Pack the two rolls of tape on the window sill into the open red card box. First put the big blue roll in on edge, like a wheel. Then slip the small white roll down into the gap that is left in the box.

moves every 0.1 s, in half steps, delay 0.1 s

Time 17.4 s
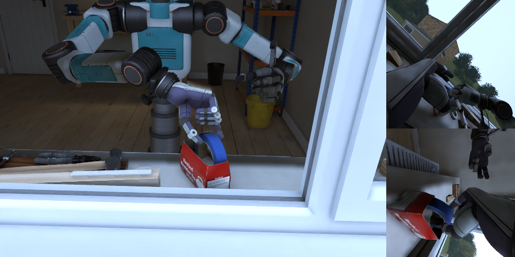C524 R511576410534571438590494542018t515521622i515575623m507534580r492530573l482531564e409550474 L537553442410500456456500590055t515487622i524417623m506418623r491469578l481468570e595567561

R499486502m500501503r500501503l500501502
R499462502m499501503l500501502
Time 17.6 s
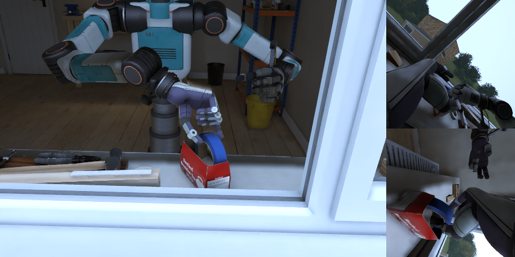C524 R511576410534571438590494542019t515521622i515575623m507535584r492530574l482531565e409550474 L537553442410500456456500590055t515487622i524417623m506418623r491469578l481468570e595567561

R484454502498506500500t500498500i500502500r499501503l500501505
R457470502494518499500t500495500i500505500
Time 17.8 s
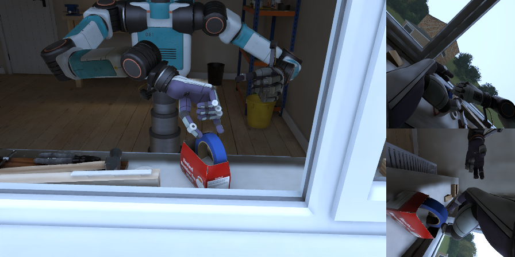C524 R511572410534571438590494542019t515521622i515575623m507535585r492530576l482532566e409548474 L536553442410500456456500590055t515487622i524417623m506418623r491469578l481468570e595567561

R437490503490528500500t500491500i500509500l500500502
R431498502488530501500t500489500i500510499l500500501
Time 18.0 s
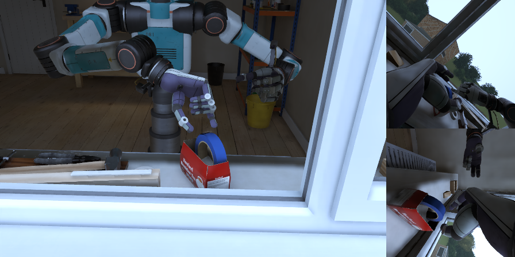C524 R504568410527568432594496534024t515518622i515578623m506536586r491531578l482532570e404546475 L537553442410500456456500590055t515487622i524417623m506418623r491469578l481468570e595567561

R431504504487530499500t500489500i500511499l500500501
R431508502487532499500
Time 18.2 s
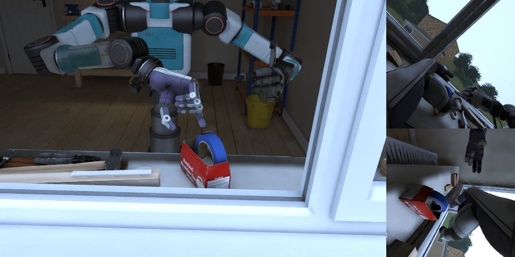C524 R496568410519565426597497523035t515511622i515584623m506536586r491531578l482532570e396546477 L536553442410500456456500590055t515487622i524417623m506418623r491469578l481468570e595567561

R433510502488532501500
R439512502488532501500
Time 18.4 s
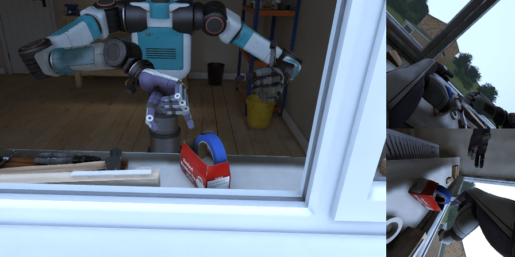C524 R490569410513562423599497514041t515507622i515589622m506536586r491531579l482532570e390549480 L536553442410500456456500590055t515487622i524417623m506418623r491469578l481468570e595567561

R449520502488532501500
R461532499488532503500
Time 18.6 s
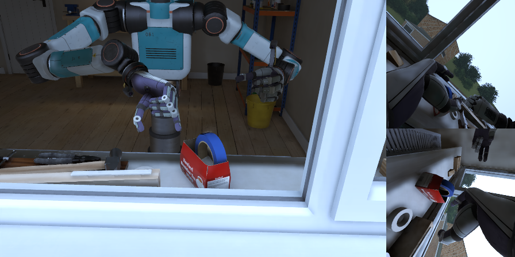C524 R481571410500558418600498499043t515505622i515590622m506536586r491531579l482532570e386553483 L536553442410500456456500590055t515487622i524417623m506418623r491469578l481468570e595567561

R475546500489532505500
R488556501489532505500
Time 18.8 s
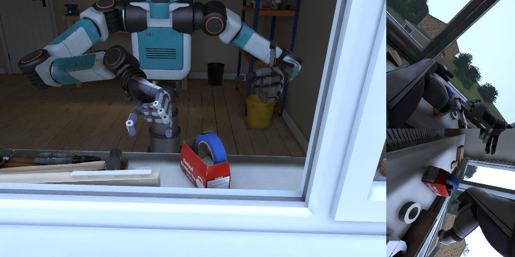C524 R478574410493555417599498490043t515505622i515590622m506536586r491531579l482532570e385558486 L536553442410501456456500590055t515487622i524417623m506418623r491469578l481468570e595567561

R496560501487534505500
R498562500487534507500
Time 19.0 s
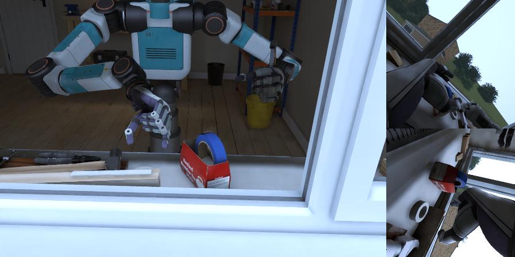C524 R476581410479551417597499475043t515505622i515590622m506536586r491531579l482532570e388565488 L536553442410501456456500590055t515487622i524417623m506418623r491469578l481468570e595567561

R500548500491524504500
R500522500
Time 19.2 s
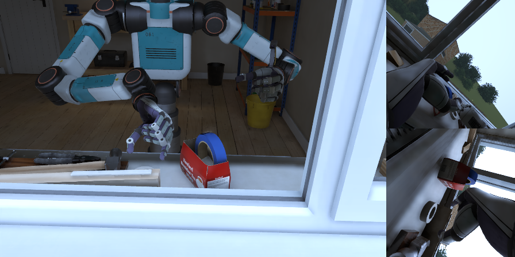C524 R475588410468547418593500463043t515505622i515590622m506536586r491531579l482532570e393573490 L537553442410501456456500590055t515487622i524417623m506418623r491469578l481468570e595567561

R498504500499504502500
hold
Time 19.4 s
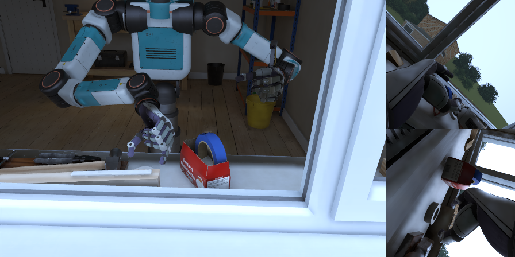C524 R475589410465546418592500461043t515505622i515590622m506536586r491531579l482532570e395575491 L536553442410500456456500590055t515487622i524417623m506418623r491469578l481468570e595567561

R502500501500500500500
R500512500500502500500
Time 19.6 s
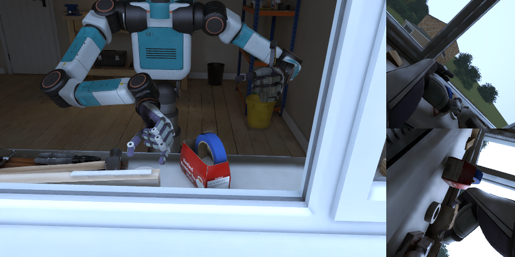C524 R475589410465545418592500460043t515505622i515590622m506536586r491531579l482532570e396575491 L537553442410500456456500590055t515487622i524417623m506418623r491469578l481468570e595567561

R499536494500508500500e512512505
R498550492500508500500t500501500i500498500
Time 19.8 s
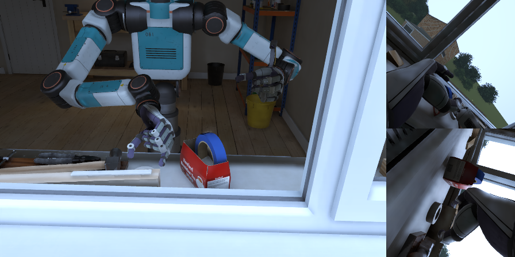C524 R475592410463545419591500459043t515505622i515590622m506536586r491531579l482532570e396576492 L536553442410500456456500590055t515487622i524417623m506418623r491469578l481468570e595567561

R499548494t500507500i500493501m500500499r500500498l501500499
R497534497t500501500i500499500m501500500r500500499l500500501
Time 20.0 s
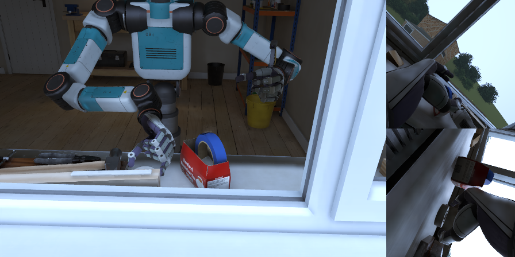C524 R475598409461545420590500456042t515506622i515589622m506536586r491531579l482532570e398578492 L537553442410500456456500590055t515487622i524417623m506418623r491469578l481468570e595567561

Rt500501500i499500500
R500502500t500497500i500503499m500500501
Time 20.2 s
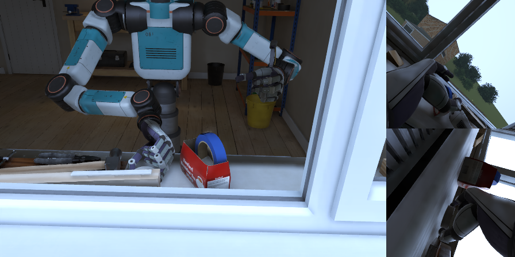C524 R475601408461545420590500456038t515509622i515587623m506536586r491531578l482532570e398579494 L536553442410500456456500590055t515487622i524417623m506418623r491469578l481468570e595567561

Ri500501500
Rt500501500i500496500
Rt500505500i500492500
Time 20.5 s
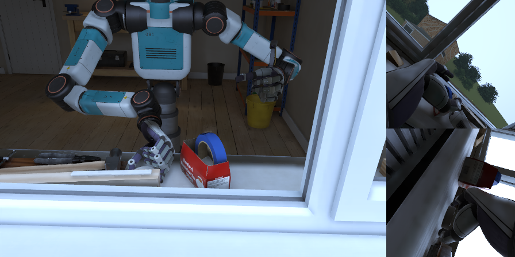C524 R475601408461545420590500456040t515507622i515588622m506536587r491531578l482532570e398579494 L536553442410500456456500590055t515487622i524417623m506418623r491469578l481468570e595567561

Rt500509500i500489500
Rt500510500i500491500
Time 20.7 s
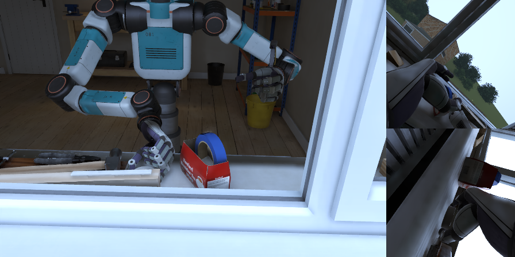C524 R475601408461545420590500456035t515510622i515582623m506536587r491531578l482532570e398579494 L536553442410500456456500590055t515487622i524417623m506418623r491469578l481468570e595567561

Rt500505500i499493500
Rt500499500i500493500m500500499l501501500
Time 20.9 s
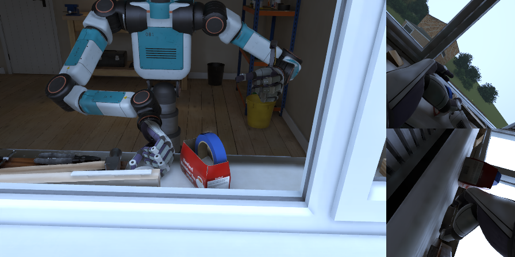C524 R475601408461545420590500457030t515513622i515580623m506536587r491531578l482532570e398579494 L536553442410500456456500590055t515487622i524417623m506418623r491469578l481468570e595567561

Rt501505499i501487499m500499496r501499496l501500497
Rt501513498i502483499m500498496l502499496
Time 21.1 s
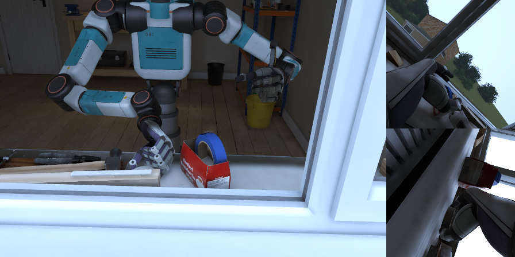C524 R475601408461545420590500457032t515510622i515578623m506536586r491531578l482532570e398579494 L536553442410500456456500590055t515487622i524417623m506418623r491469578l481468570e595567561

R500484500501502498500i501486499m500498496r500499496l502499496
R500456500507506496500t501517497i502482498m500498496r500499496l502500496
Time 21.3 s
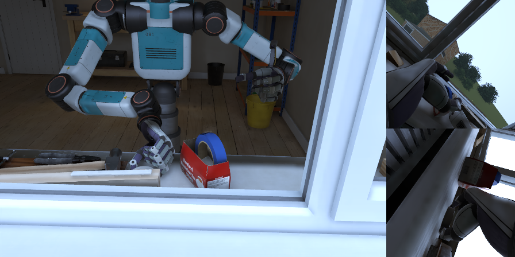C524 R475601408461546420590500456029t515512622i515577623m506535583r492531575l483531567e398579494 L536553442410500456456500590055t515487622i524417623m506418623r491469578l481468570e595567561

R502434500515508492500i502481498m500498496r500499496l501499496
R505428497521512487500m500499496r500499496l501499496
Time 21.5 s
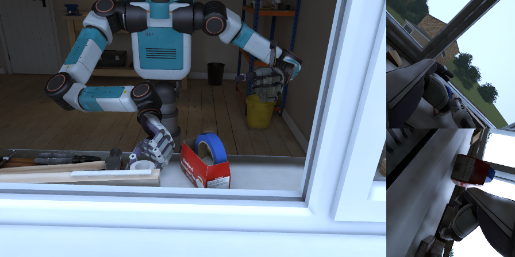C524 R474597408460548422589500455028t515512622i515578623m506534582r492530574l483531565e399578492 L536553442410500456456500590055t515487622i524417623m506418623r491469578l481468570e595567561

R507426496527516483500t500515498m501499496r500499496l501499496
R509428496529516483500m501499496r500499496e530458462
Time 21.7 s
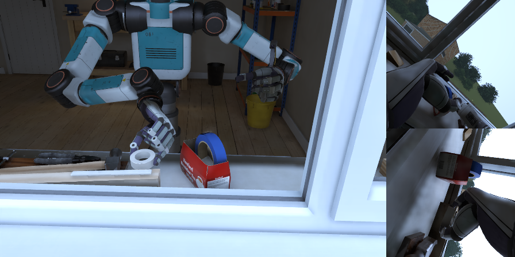C524 R475587408459558430586499449028t515513622i515578623m506533579r492530571l484530562e401574489 L536553442410500456456500590055t515487622i524417623m506418623r491469578l481468570e595567561

R509430496529516483500m500499496r500499496l500500498
R507430494527516483500m500499496r500499496l500500498
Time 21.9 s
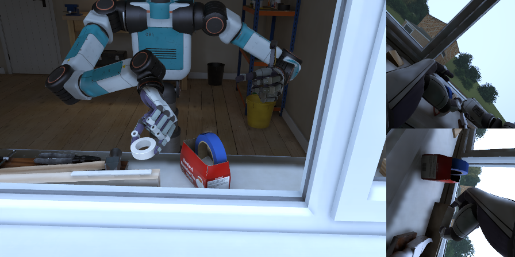C524 R476580408460568439583500444028t515512622i515577623m507532576r492529569l484530560e404570485 L537553442410500456456500590055t515487622i524417623m506418623r491469578l481468570e595567561

R507430494527516483500
R507430494527516483500m500500497r500500496l500501499
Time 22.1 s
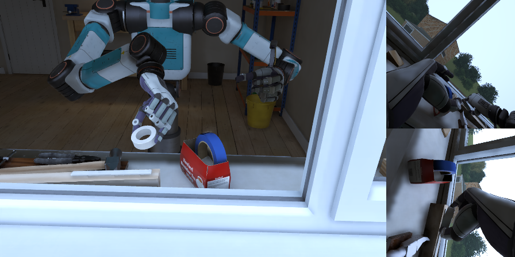C524 R477572408461577449579500439027t515512622i515577623m507532574r492528567l483530558e408565481 L537553442410500456456500590055t515487622i524417623m506418623r491469578l481468570e595567561

R509434494526514481500
R511440493526514481500
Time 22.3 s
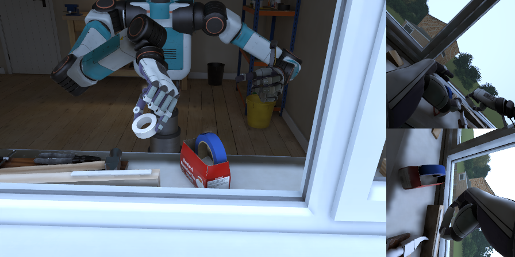C524 R478565407464584460576502435027t515512622i515577623m507532572r492528566l483530557e412561478 L537553442410500456456500590055t515487622i524417623m506418623r491469578l481468570e595567561

R513450493526516479500m500501498r500500497
R518464490524516478500e531460484
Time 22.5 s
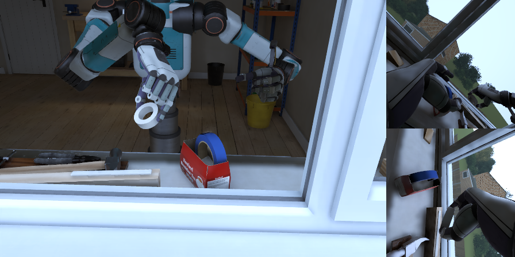C524 R479560407467589469573503432027t515512622i515577623m507532571r492528565l483531557e417556476 L536553442410500456456500590055t515487622i524417623m506418623r491469578l481468570e595567561

R523478486522516478500e519458485
R527488485521516476500e522466489
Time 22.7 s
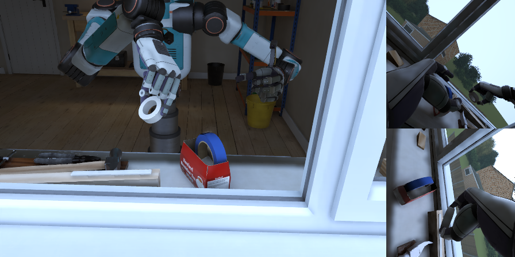C524 R481557406473594479569504428028t515512622i515577623m507532570r492528564l483531557e420551474 L537553442410500456456500590055t515487622i524417623m506418623r491469578l481468570e595567561

R529492485521514475500
R529494485521514475500
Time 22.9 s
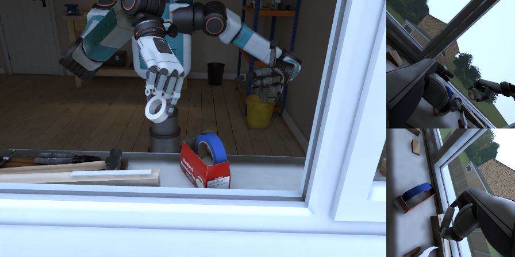C524 R486555405483598491564504423028t515512622i515577623m507533570r492528564l483531557e423547473 L537553442410500456456500590055t515487622i524417623m506418623r491469578l481468570e595567561

R529494485521516475500
R529494485521516475500e519476495
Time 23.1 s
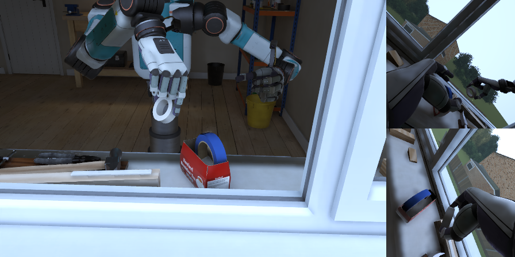C524 R489555403492600501560505420028t515512622i515577623m507533570r492528564l483531557e426546472 L536553442410500456456500590055t515487622i524417623m506418623r491469578l481468570e595567561

R527496485521516476500e511470495
R527496485519516477500e511470495
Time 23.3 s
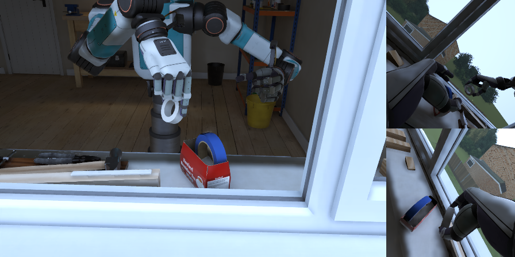C524 R493554402502600509555506417028t515512622i515577623m507533570r492528564l483531557e429543472 L537553442410500456456500590055t515487622i524417623m506418623r491469578l481468570e595567561

R528504489519514475500e510480498
R527520493517514475500e504498499
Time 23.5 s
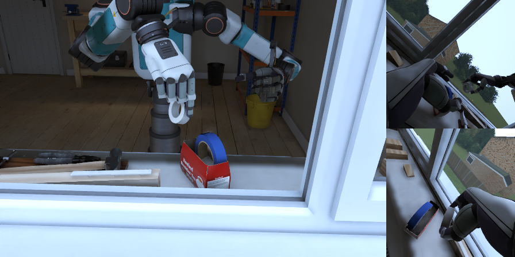C524 R496554401509598515552508415028t515512622i515577623m507533570r492528564l483531557e430539471 L536553442410500456456500590055t515487622i524417623m506418623r491469578l481468570e595567561

R524538498514512480500e494514501
R520552506510510483500e486528501
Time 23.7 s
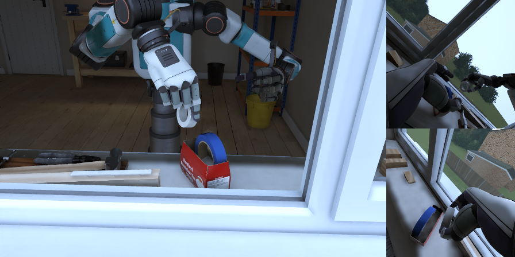C524 R500557400521595522547509412028t515512622i515577623m507533570r492528564l483531557e431539471 L536553442410501456456500590055t515487622i524417623m506418623r491469578l481468570e595567561

R518558508509508486500e485538508
R517560510507508486500
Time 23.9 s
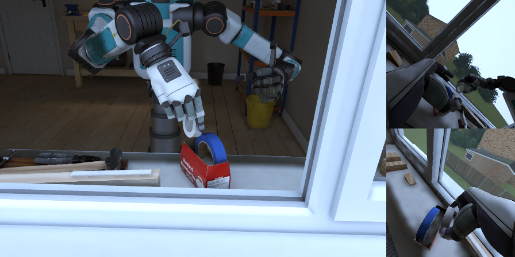C524 R502563401528593525545510411028t515512622i515577623m507533570r492528564l483531557e430542472 L537553442410500456456500590055t515487622i524417623m506418623r491469578l481468570e595567561

R514546509505506488500
R507518504
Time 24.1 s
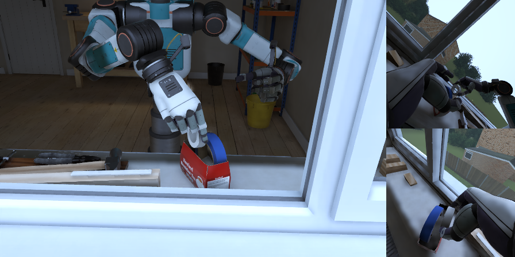C524 R504570402533591526543511410028t515512622i515577623m507533570r492528564l483531557e429546473 L537553442410501456456500590055t515487622i524417623m506418623r491469578l481468570e595567561

R500502502
hold
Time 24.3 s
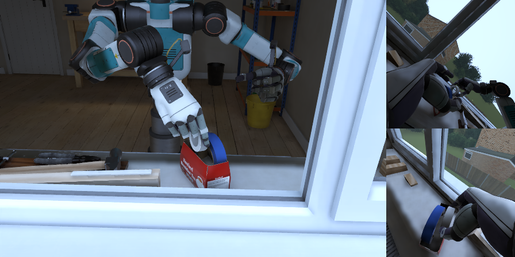C524 R505571402535590527543510410028t515512622i515577623m507533570r492528564l483531557e429549473 L536553442410500456456500590055t515487622i524417623m506418623r491469578l481468570e595567561

hold
R506504501
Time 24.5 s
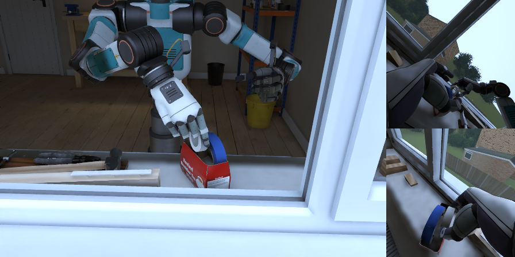C524 R505571402534590527543510410028t515512622i515577623m507533570r492528564l483531557e429549473 L537553442410500456456500590055t515487622i524417623m506418623r491469578l481468570e595567561

R513512503e504496499
R511524504e498498500
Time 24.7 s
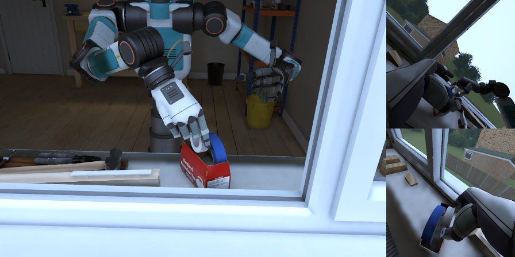C524 R506572402534590527543510410028t515512622i515577623m507533570r492528564l483531557e429549473 L536553442410500456456500590055t515487622i524417623m506418623r491469578l481468570e595567561

R502532501e497508503
R500540500e499516504
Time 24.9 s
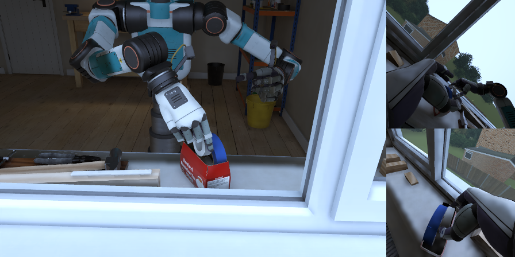C524 R507575403534590527543510410028t515512622i515577623m507533570r492528564l483531557e429549473 L537553443410500456456500590055t515487622i524417623m506418623r491469578l481468570e595567562

R500540500
R498532500
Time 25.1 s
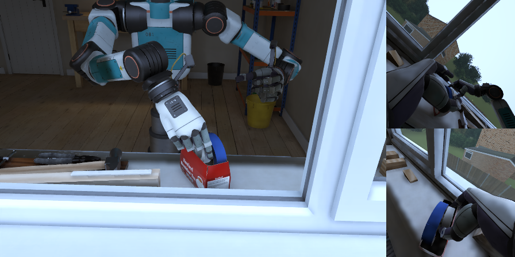C524 R507579402534590527543510410028t515512622i515577623m507533570r492528564l483531557e429550474 L536553442410501456456500590055t515487622i524417623m506418623r491469578l481468570e595567561

R496528501
R500524500 L500498502
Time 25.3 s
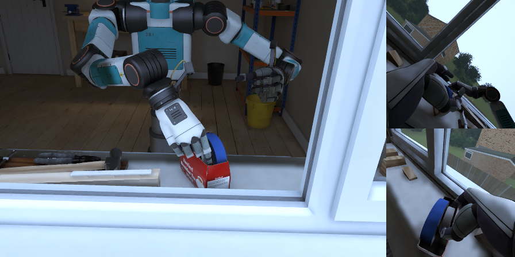C524 R507583402534590527543510410028t515512622i515577623m507533570r492528564l483531557e429552475 L536553442410500456456500590055t515487622i524417623m506418623r491469578l481468570e595567561

R502522501
R500514502
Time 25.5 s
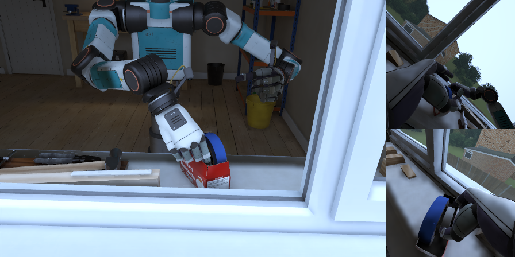C524 R507586402534590527543510410028t515512622i515577623m507533570r492528564l483531557e429553475 L537553442410500456456500590055t515487622i524417623m506418623r491469578l481468570e595567561

hold
L500500500
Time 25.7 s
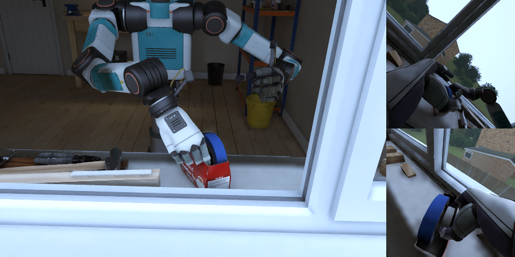C524 R507587402534590526543510410028t515512622i515577623m507532570r492528564l483531557e429554475 L536553442410500456456500590055t515487622i524417623m506418623r491469578l481468570e595567561

hold
Rt501514498i502482498
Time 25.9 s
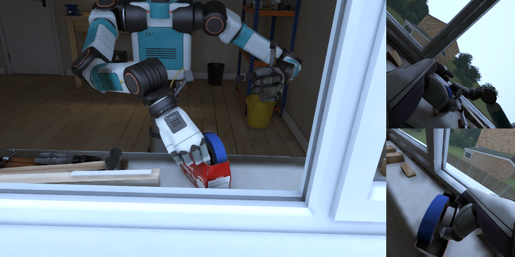C524 R507587402534590526542510410028t515512622i515577623m507533570r492528564l483531557e429554475 L537553442410500456456500590055t515487622i524417623m506418623r491469578l481468570e595567561

Rt500507499i500492499r500500499l501500500
Rt500499500i499500500r500500499l499500500
